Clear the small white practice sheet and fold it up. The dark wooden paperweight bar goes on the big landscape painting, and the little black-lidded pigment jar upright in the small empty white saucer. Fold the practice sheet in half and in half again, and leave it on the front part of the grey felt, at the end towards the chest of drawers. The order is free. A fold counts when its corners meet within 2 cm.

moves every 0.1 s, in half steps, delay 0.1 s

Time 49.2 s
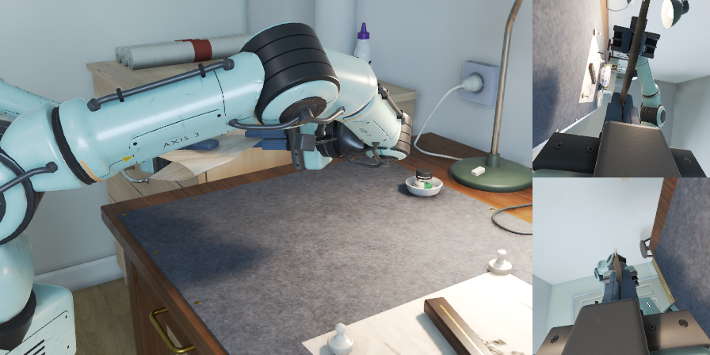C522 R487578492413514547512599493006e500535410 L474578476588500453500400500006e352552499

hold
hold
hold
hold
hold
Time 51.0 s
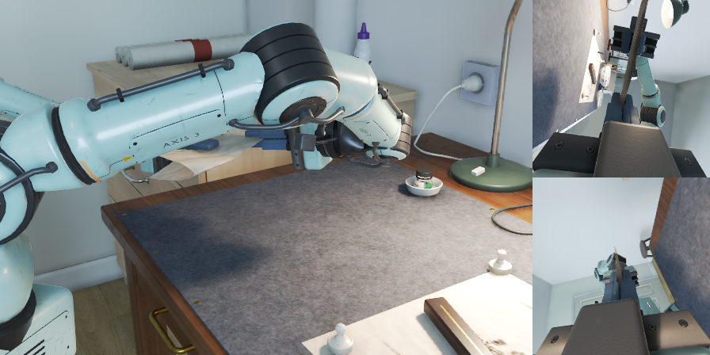C522 R487578492413514547512599493006e500535410 L474578476588500453500400500006e352552499

hold
hold
hold
hold
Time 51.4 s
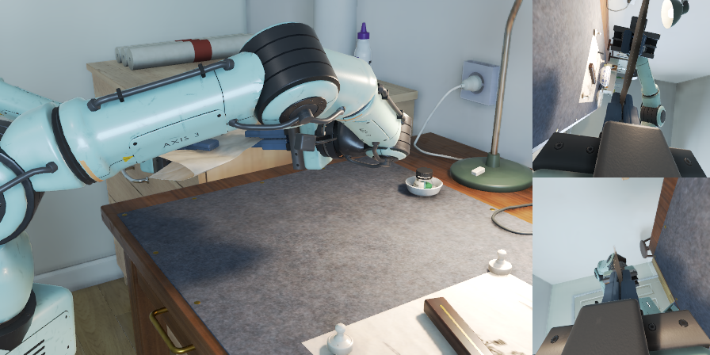C522 R487578492413514547512599493006e500535410 L474578476588500453500400500006e352552499

hold
hold
hold
hold
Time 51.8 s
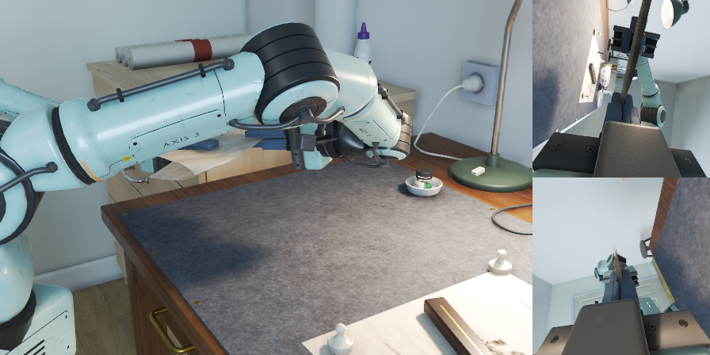C522 R487578492413514547512599493006e500535410 L474578476588500453500400500006e352551499

hold
hold
hold
hold
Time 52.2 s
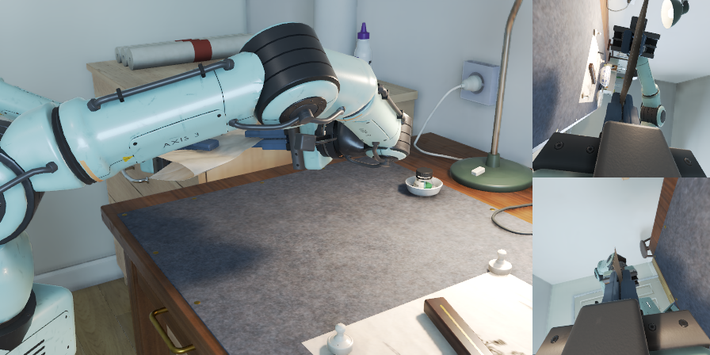C522 R487578492413514547512599493006e500535410 L474578476588500453500400500006e352552499

hold
hold
R500500500500500500540
R500500500500500500540
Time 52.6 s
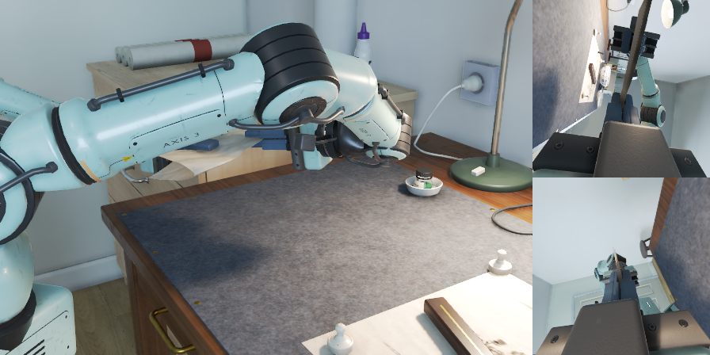C522 R487578492413514547512599493006e500535410 L474578476588500453500400500006e352552499

R500500500500500500532
hold
R497500492
R488500477e500486474
